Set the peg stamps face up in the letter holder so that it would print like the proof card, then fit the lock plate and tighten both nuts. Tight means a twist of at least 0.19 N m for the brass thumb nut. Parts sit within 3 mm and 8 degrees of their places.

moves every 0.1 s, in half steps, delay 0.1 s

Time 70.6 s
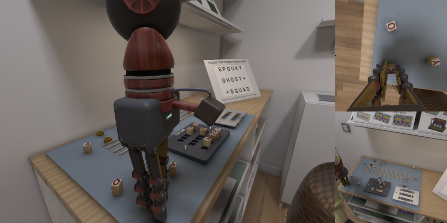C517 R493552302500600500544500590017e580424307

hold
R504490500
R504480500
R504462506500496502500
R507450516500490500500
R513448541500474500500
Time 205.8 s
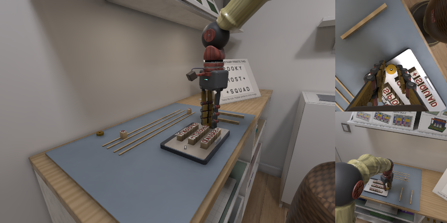C517 R536549382500600500563500423027e601420325

R504498498500398500500
R504496498500418500500
R502496500500452500500
R502496500500480500500
hold
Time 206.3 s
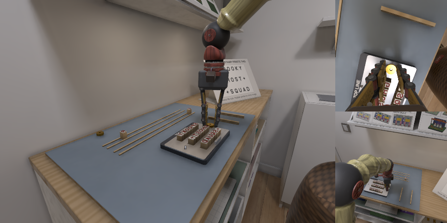C517 R536549381500600500596500471024e601420325

hold
hold
hold
R502498500500530500500
R502498500500562500500
R502498500500592500500
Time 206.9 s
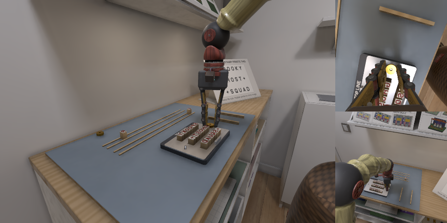C517 R536549381500600500584500446023e601420325

R502498500500608500500
R502498500500616500500
R502498500502618500500
R502498500502620500500
R502498500502618500510
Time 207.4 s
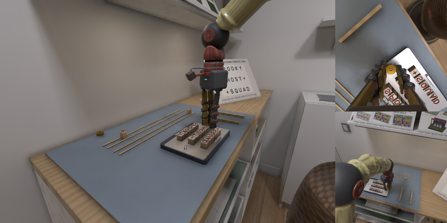C517 R536549381501600500499500400023e601420325

R502498500502602502505
R502498500502576502500
R502498500500520500500
R502496500500460500500
R502496500500414500500
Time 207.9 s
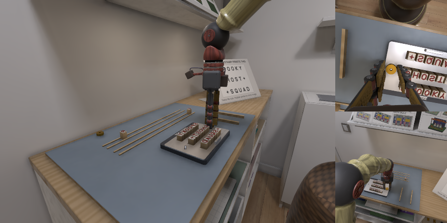C517 R536550382500600500470500405028e601420325

R504496498500392500500
R504498498500382500500
R504498500500380500500
R504496500500380500500
R504496500498384500487
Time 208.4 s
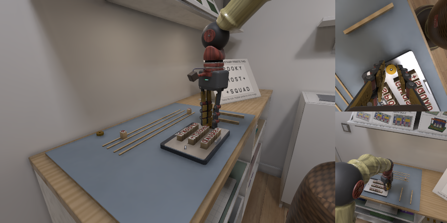C517 R536550382500600500564500423028e601420325

R502496500498398500500
R502498500500424500500
R502498500500482500500
R504496498500540500500
R502496500500586500500
